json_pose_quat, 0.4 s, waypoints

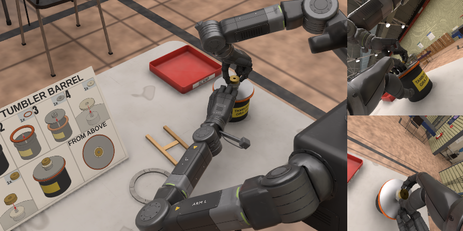R 545 -138 141, 1 0 -100, -26 -97 0, 27, tips 14 26 124, 24 67 125, 6 68 125, -10 43 56, -22 42 51. L 502 -83 85, 40 -69 -60, -29 53 -80, 60, tips 15 -9 125, 21 -84 125, 4 -85 125, -12 -85 122, -27 -87 109. Base. Camera -256 828 1062, 56 -50 -66, -66 -75 1
{"right": {"position": [0.545, -0.138, 0.141], "rotation": [0.002, 0.991, -0.131, 0.003], "gripper": 0.027, "thumb": [0.014, 0.026, 0.124], "index": [0.024, 0.067, 0.125], "middle": [0.006, 0.068, 0.125], "ring": [-0.010, 0.043, 0.056], "little": [-0.022, 0.042, 0.051]}, "left": {"position": [0.502, -0.083, 0.085], "rotation": [0.121, -0.225, 0.866, -0.429], "gripper": 0.060, "thumb": [0.015, -0.009, 0.125], "index": [0.021, -0.084, 0.125], "middle": [0.004, -0.085, 0.125], "ring": [-0.012, -0.085, 0.122], "little": [-0.027, -0.087, 0.109]}, "base": [0.000, 0.000, 0.000]}

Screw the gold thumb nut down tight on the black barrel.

{"right": {"position": [0.545, -0.139, 0.140], "rotation": [-0.003, 0.959, 0.285, -0.002], "gripper": 0.034, "thumb": [0.014, 0.022, 0.124], "index": [0.024, 0.071, 0.125], "middle": [0.006, 0.071, 0.125], "ring": [-0.010, 0.042, 0.056]}, "left": {"position": [0.502, -0.083, 0.063], "rotation": [0.110, -0.233, 0.876, -0.407], "gripper": 0.045, "index": [0.021, -0.074, 0.125], "middle": [0.005, -0.057, 0.118], "ring": [-0.012, -0.085, 0.121]}}
